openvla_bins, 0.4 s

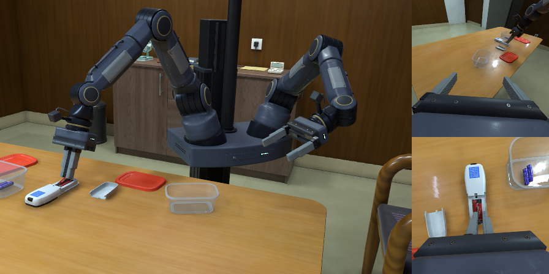R -378 100 1056, -20 98 -6, -91 -16 37, 9. L 192 31 1020, -86 46 -23, -40 -30 87, 108. Camera 468, 5 -95 -30

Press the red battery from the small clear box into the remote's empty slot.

128 129 128 128 128 128 45 128 128 128 128 128 128 250
